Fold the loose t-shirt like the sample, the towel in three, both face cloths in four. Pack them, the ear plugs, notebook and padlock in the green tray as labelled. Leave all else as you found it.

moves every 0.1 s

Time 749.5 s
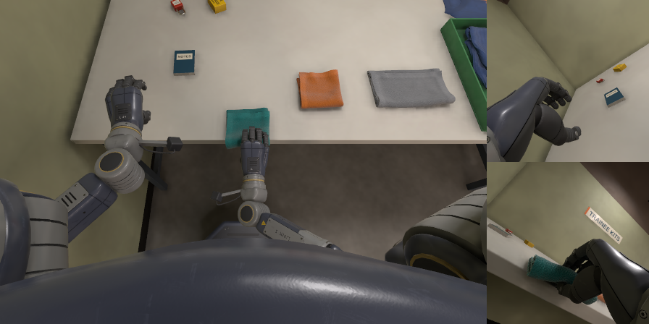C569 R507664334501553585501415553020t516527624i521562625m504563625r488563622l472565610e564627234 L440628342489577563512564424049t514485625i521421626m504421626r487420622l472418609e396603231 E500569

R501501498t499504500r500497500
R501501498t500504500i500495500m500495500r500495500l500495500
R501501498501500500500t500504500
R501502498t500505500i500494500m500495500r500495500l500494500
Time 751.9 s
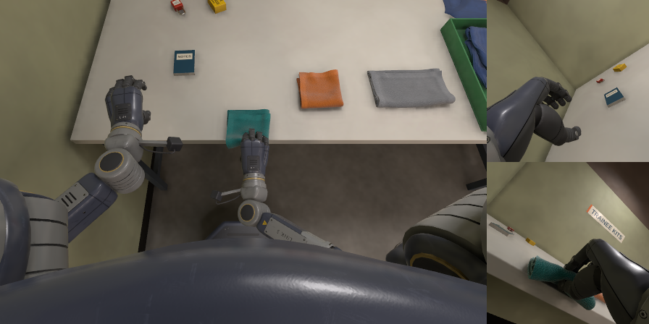C569 R507662334501558582501418558006t514531625i520551626m505551626r487547622l472549610e565627232 L440628342489577563512564424049t514485625i521421626m504421626r487420622l472418609e396603231 E500569

R501480505492500500500
R501480506492500500500
R500480507492500500500
R500481508491500500500m500491496
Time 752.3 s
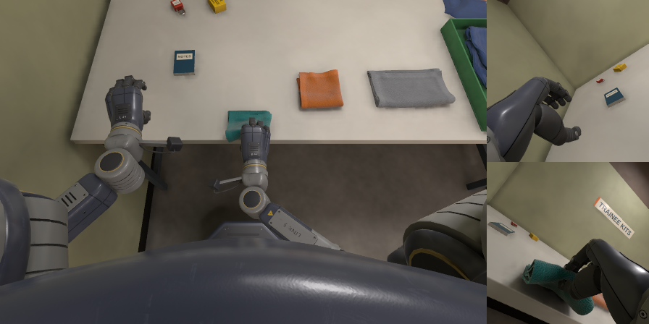C569 R507653337501567574501426567005t514531625i520551626m505551625r487547622l472549610e565626230 L440628342489577563512564424049t514485625i521421626m504421626r487420622l472418609e396603231 E500569

R501481509490500500500
R501481510490500500500
R501481511490500500500i499481492
R501482511490500500500
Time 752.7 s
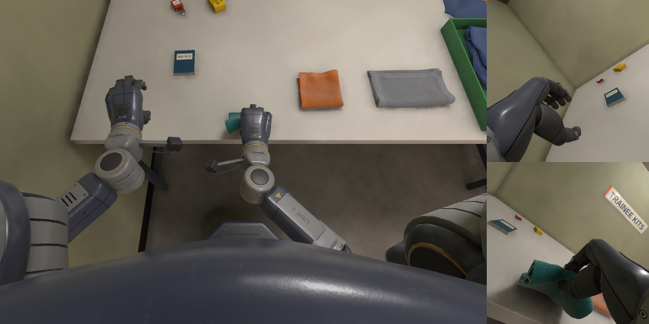C569 R507646341501578563501437578005t515531625i520551626m504551625r487547621l472549610e562627232 L440628342489577563512564424049t514485625i521421626m504421626r487420622l472418609e396603231 E500569

R501483511490500500500
R501483511490500500500t504535486m501491496
R501483512490500500500
R501483513490500500500
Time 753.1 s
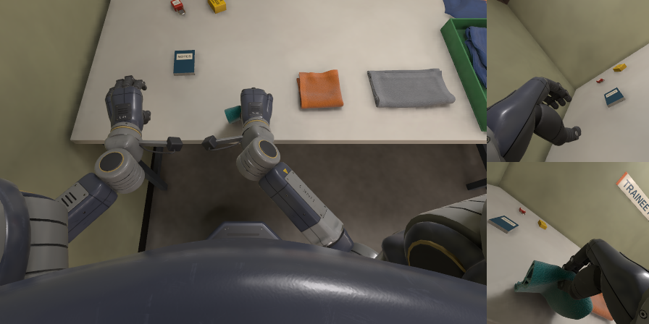C569 R507639346500587550501450587005t515530625i523550625m504550626r487547621l472549610e559629242 L440628342489577563512564424049t514485625i521421626m504421626r487420622l472418609e396603231 E500569

R502483513490500500500t503536486
R502483512490500500500
R502482510490500500500
R503482507490500500500m500491495
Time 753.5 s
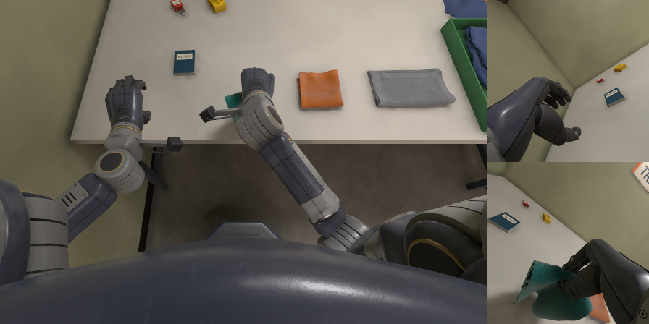C569 R508632351500593536501464593005t515530626i523550625m504550626r487547621l472549610e556628256 L440628342489577563512564424049t514485625i521421626m504421626r487420622l472418609e396602231 E500569

R504482504492500500500
R505481501495500501500
R506481499496500501500m502491496
R507481499496500500500
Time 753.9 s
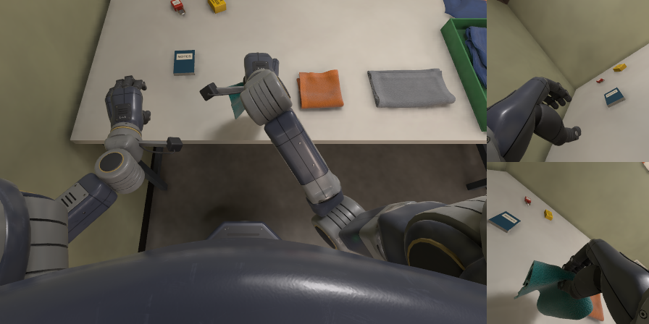C569 R509624352499596527501473596005t515530626i523549625m503550625r487547621l472549610e553627265 L440628342489577563512564424049t514485625i521421626m504421626r487420622l472418609e396602231 E500569

R506485500
R504489500498500500500
R503493499
hold
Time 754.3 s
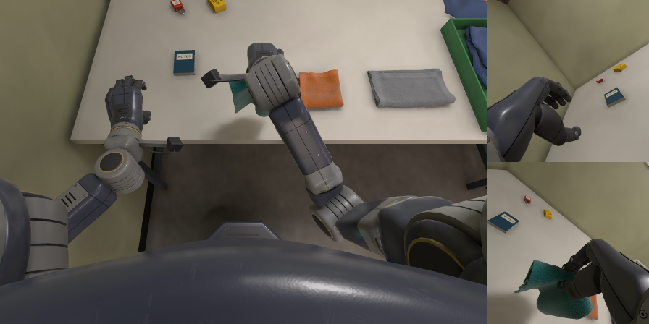C569 R511619352500597524501476597005t515530626i523549625m505550626r487547621l472549610e552626270 L440628342489577563512564424049t514485625i521421626m504421626r487420622l472418609e396602231 E500569

hold
hold
hold
hold
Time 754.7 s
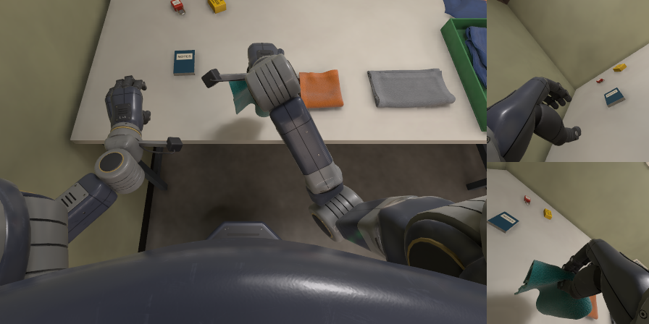C569 R511619352500597524501476597005t515530626i523549625m505550626r487547621l472549610e552626270 L440628342489577563512564424049t514485625i521421626m504421626r487420622l472418609e396602231 E500569

hold
hold
hold
hold
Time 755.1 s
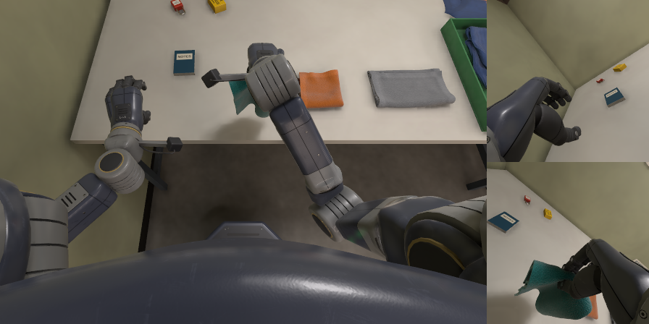C569 R511619352500597524501476597005t515530626i523549625m505550626r487547621l472549610e552626270 L440628342489577563512564424049t514485625i521421626m504421626r487420622l472418609e396602231 E500569

hold
hold
hold
L501498500501501500500
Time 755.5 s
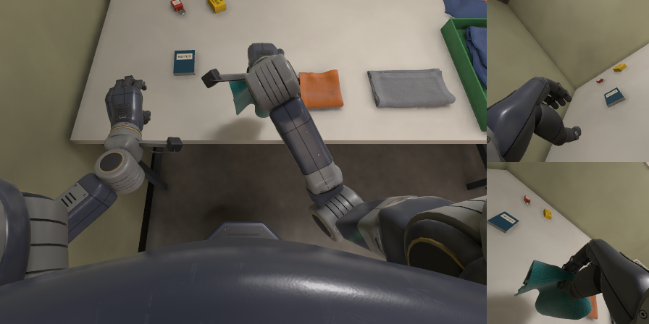C569 R511619352500597524501476597005t515530626i523549625m505550626r487547621l472549610e552626270 L440628342489577563512564424049t514485625i521421626m504421626r487420622l472418609e396602231 E500569

L503496503502502501500
L505493508503504502500
L508490512505507503500
L510487515507509504500e500502507
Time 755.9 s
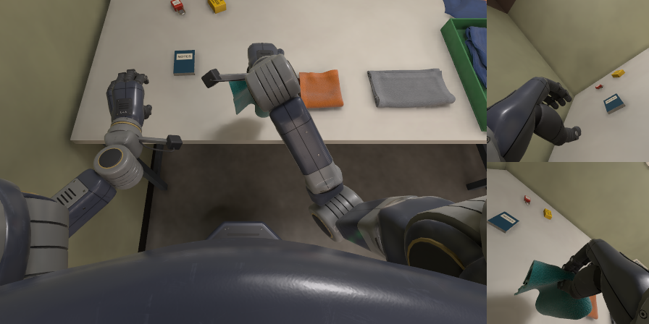C569 R511619352500597524501476597005t515530626i523549625m505550626r487547621l472549610e552626270 L442625346492573568505568427049t514485625i521421626m504421626r487420622l472418609e395602233 E500569

L513484517508511505500e501504509
L516482518509513505500e500503512
L518481519509515507500e499503514
L520480520509516508500e500504515
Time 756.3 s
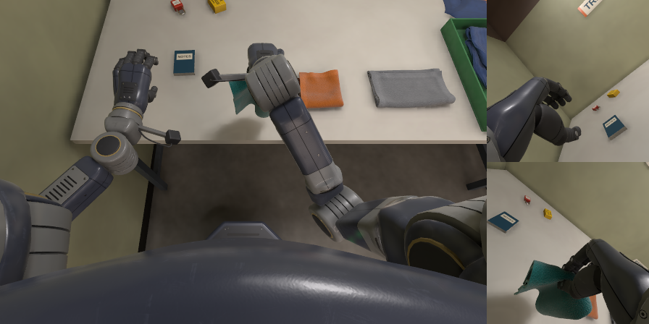C569 R511619352500597524501476597005t515530626i523549625m505550626r487547621l472549610e552626270 L449617355500564577486576437049t514485625i521421626m504421626r487420622l472418609e395604238 E500569

L522481519509517509500e501504517
L523483517509519511500e502505518
R501500499 L523485516508520513500e504506518
L522489514506519514500e505506520
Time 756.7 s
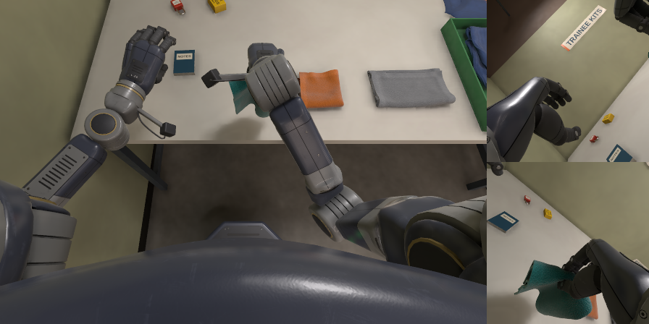C569 R511619352500597524501476597005t515530626i523549625m505550626r487547621l472549610e552626270 L459610363513555583457578455049t514485625i521421626m504421626r487420622l472418609e395605246 E500569

L520494512504519514500e507507521
L517498511502519515500e509509521
L513502510500518516500e510508522
L509508508498516516500e511507522
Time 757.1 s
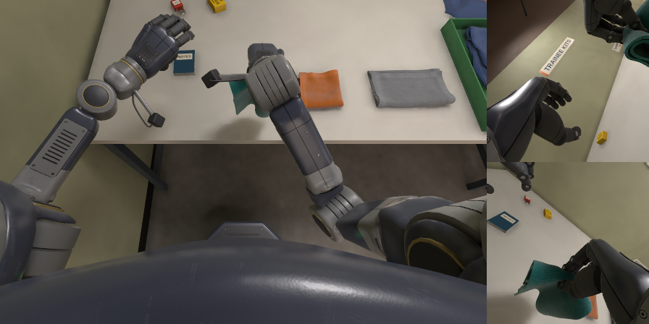C569 R511619352500597524501476597005t515530626i523549625m505550626r487547621l472549610e552626270 L467609369523557579430566473049t514485625i521421626m504421626r487420622l472418609e398607256 E500569

L505512506495515517500e511507522
L500515504493513517500e511506523
L495517502491512516500e512505522
L491518499489510515500e513504521
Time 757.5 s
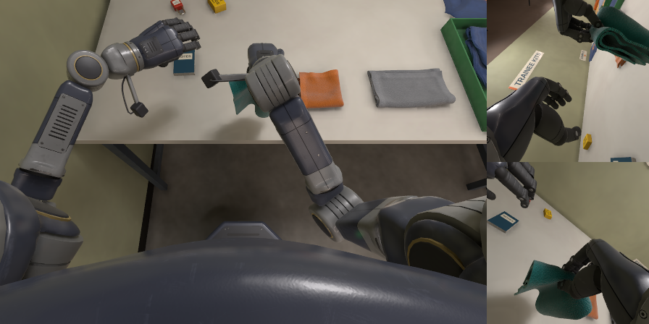C569 R511619352500597524501476597005t515530626i523549625m505550626r487547621l472549610e552626270 L466617371523570568411544485049t514485625i521421626m504421626r487420622l472418609e403610265 E500569

L488519496487509514500e513504520
L486520493485508513500e514504520
L486520491484506512500e514503519
L486518488483505510500e514502517
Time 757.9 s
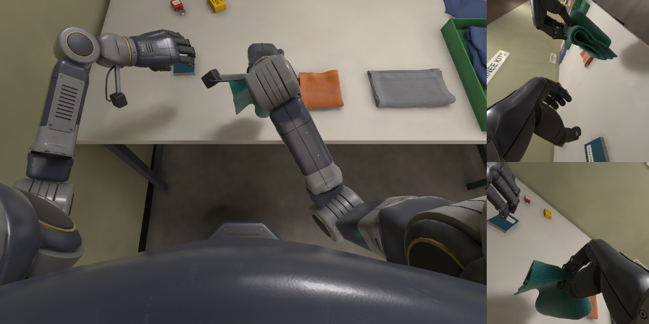C569 R511619352500597524501476597005t515530626i523549625m505550626r487547621l472549610e552626269 L460626368514586549403522489049t514485625i521421626m504421626r487420622l472418609e410612273 E500569

L486516485483505509500e514502515
L487514483484505508500e513502514
L488512482484504507500e512502512
L489510482485503505500e512502511
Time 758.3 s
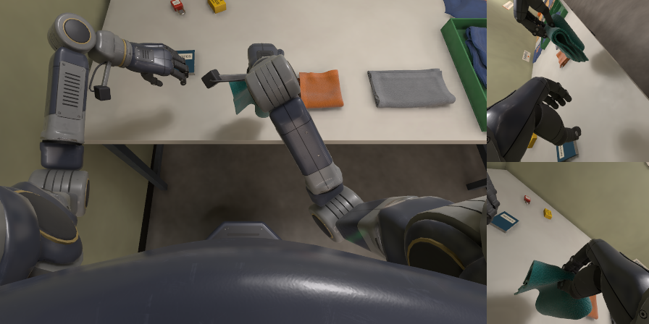C569 R511619352500597524501476597005t515530626i523549625m505550626r487547621l472549610e552626269 L453634360506597525401508492049t514485625i521421626m504421626r487420622l472418609e416613279 E500569

L492508483486503504500e511501509
L494507484488502504500e509500508
L495505485489502503500e508500507
L496503488491502502500e506500506
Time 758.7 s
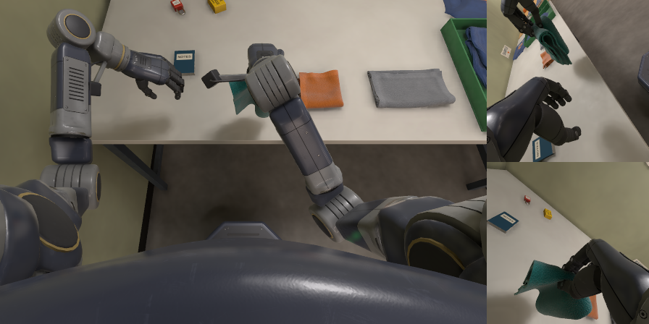C569 R511619352500597524501476597005t515530626i523549625m505550626r487547621l472549610e552626269 L449637353502600506400502495049t514485625i521421626m504421626r487420622l472418609e420614282 E500569

L498502491494501502500e504500505
L499500494497501501500e502500503
hold
hold
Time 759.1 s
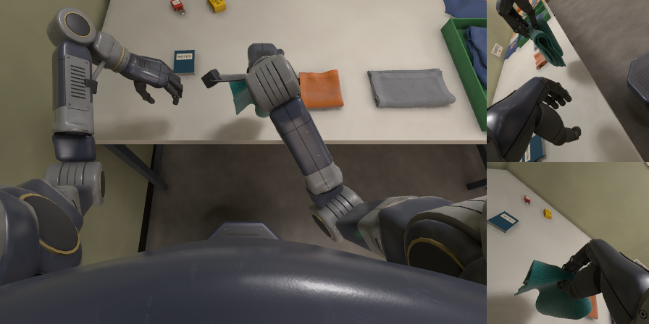C569 R511619352500597524501476597005t515530626i523549625m505550626r487547621l472549610e552626269 L448638350500600500400500496049t514485625i521421626m504421626r487420622l472418609e421614282 E500569

hold
B503500500
B512499500
B522499500
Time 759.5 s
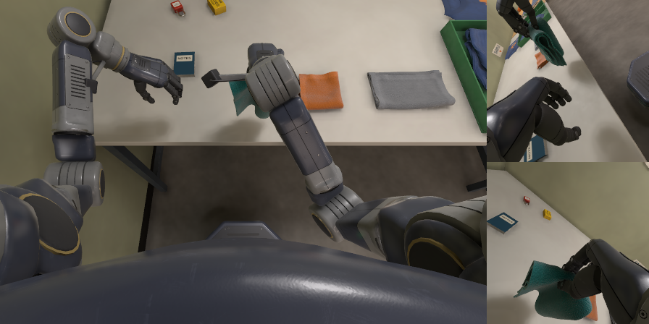C569 R511618353500597525501475597005t515530626i523549625m505550626r487547621l472549610e552626270 L449637351500600501400500496049t514485625i521421626m504421626r487420622l472418609e421614283 E500569

B532499500
B540498500
B546497500
B550497500
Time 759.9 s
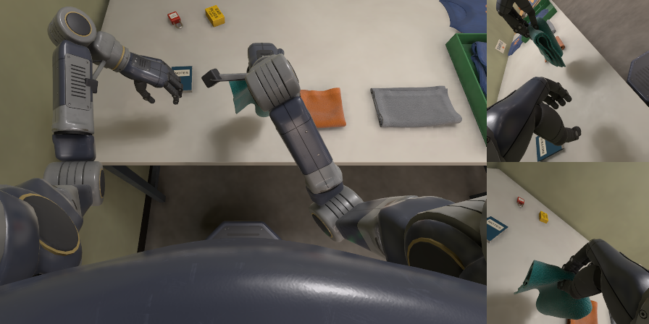C569 R511619352500597524501476597005t515530626i523549625m505550626r487547621l472549610e552626267 L449638351500600500400500496049t514485625i521421626m504421626r487420622l472418609e421614280 E500569

B552498500
B553498500
B551497500
B546497500
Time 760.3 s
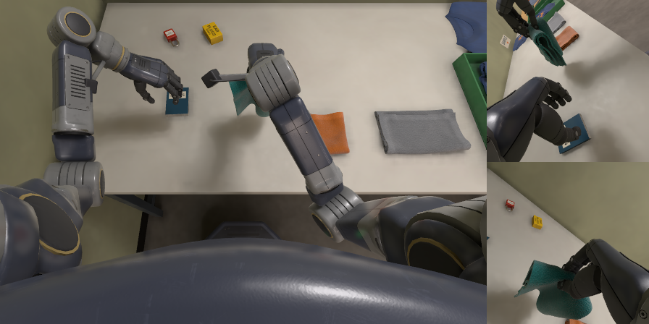C569 R511619352500597524501476597005t515530626i523549625m505550626r487547621l472549610e552626266 L449638350500600500400500496049t514485625i521421626m504421626r487420622l472418609e421614279 E500569

L501499498 B539498500
B532499500
L500498496500500500500 B523499500
B512499500
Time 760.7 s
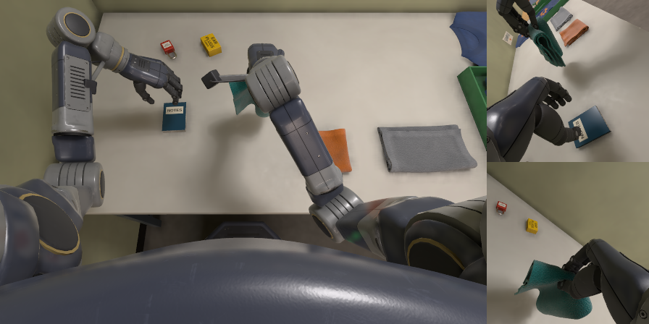C569 R511619351500597524501476597005t515530626i523549625m505550626r487547621l472549610e552626267 L448638349500600500400500496049t514485625i521421626m504421626r487420622l472418609e421614280 E500569

hold
hold
hold
hold
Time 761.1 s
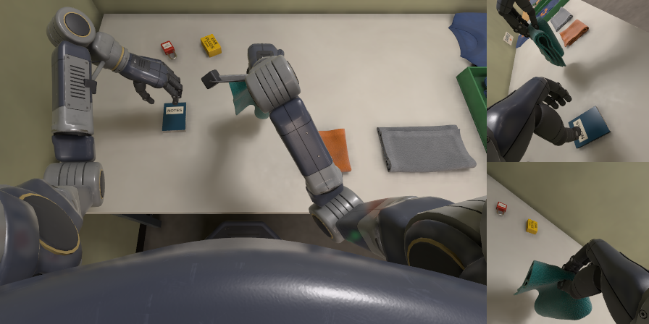C569 R511619352500597524501476597005t515530626i523549625m505550626r487547621l472549610e552626270 L448637350500600500400500496049t514485625i521421626m504421626r487420622l472418609e421614283 E500569

hold
hold
hold
hold
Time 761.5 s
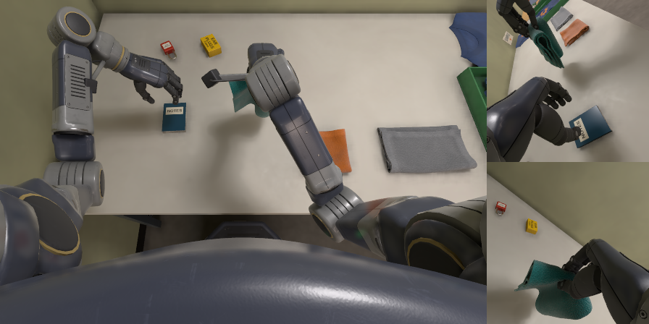C569 R511619352500597524501476597005t515530626i523549625m505550626r487547621l472549610e552626269 L448638350500600500400500496049t514485625i521421626m504421626r487420622l472418609e421614282 E500569

hold
hold
hold
hold
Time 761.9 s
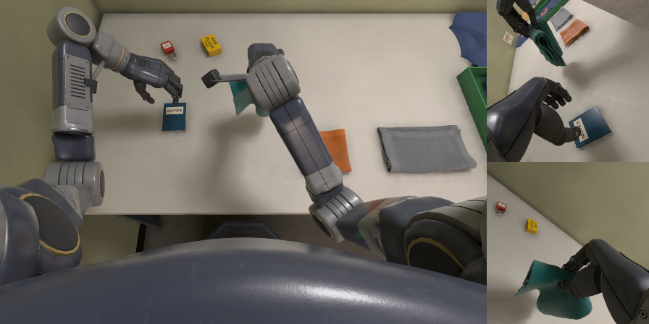C569 R511619352500597524501476597005t515530626i523549625m505550626r487547621l472549610e552626269 L448638350500600500400500496049t514485625i521421626m504421626r487420622l472418609e421614283 E500569

hold
hold
hold
hold
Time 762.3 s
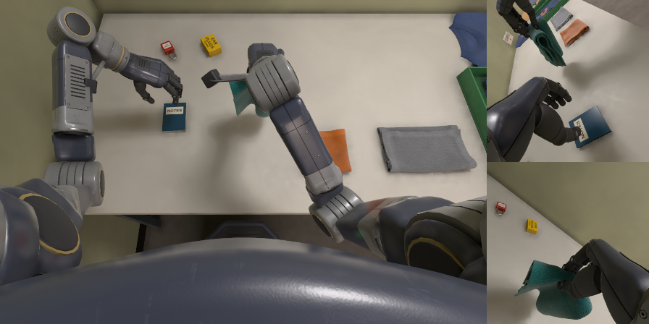C569 R511619352500597524501476597005t515530626i523549625m505550626r487547621l472549610e552626269 L448638350500600500400500496049t514485625i521421626m504421626r487420622l472418609e421614283 E500569

hold
hold
hold
L500504500t501503500i500497500m500498500r500497500l500497500
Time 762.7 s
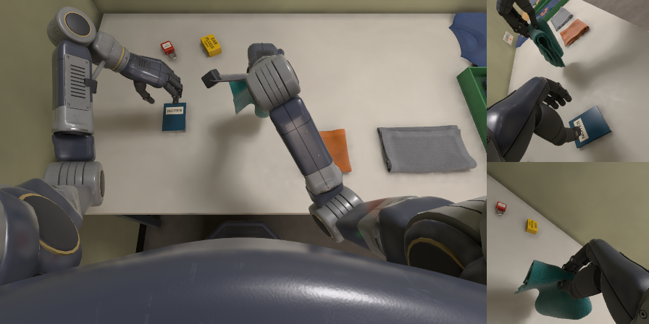C569 R511619352500597524501476597005t515530626i523549625m505550626r487547621l472549610e552626269 L448638350500600500400500496050t515485625i521421626m504421626r487420622l472418609e421614283 E500569

L500508502t501504500m500497500
L500510502t500508500i500493500m500493500r500493500l501496500
L500510502t500503500i500497500m500497500r500497500
L500510502t500508500i500493500m500492500r500492500l501495499
